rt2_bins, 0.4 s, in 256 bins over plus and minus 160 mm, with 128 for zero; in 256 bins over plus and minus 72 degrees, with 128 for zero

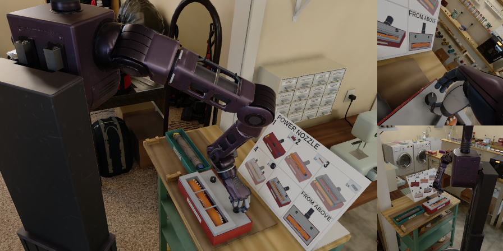R 212 -431 92, 0 0 -100, -42 -91 0, 27, tips 12 19 104, 20 59 106, 5 59 105, -8 34 56, -18 33 50. Base. Camera -481 -496 854, 78 29 -56, 37 -93 4

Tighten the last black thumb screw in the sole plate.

0 128 128 117 128 128 128 240 128 131 127 128 125 128 128 126 128 128 128 128 128 128 128 128 128 128
